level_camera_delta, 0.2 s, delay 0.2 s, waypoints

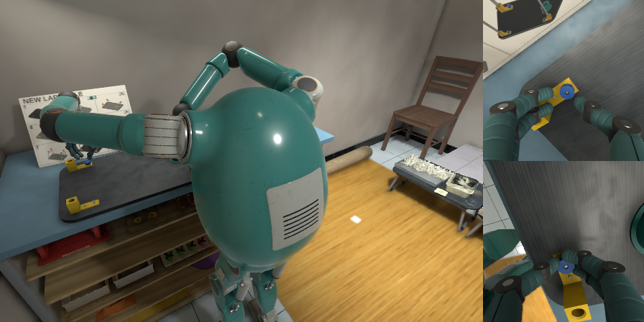R -197 578 859, 5 100 4, -32 -2 95, 8, tips 0 -13 144, 12 6 143, -12 18 147. L -663 552 918, -7 100 -4, 99 7 -15, 27, tips 0 23 145, 12 -21 147, -12 -21 147. Base. Camera 1466, -1 54 84, 100 1 0

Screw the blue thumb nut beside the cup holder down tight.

R502499502502533501492t500518491i500496499m500476490 L500500500500500500501t500500500i500500500m500500500 B500500500
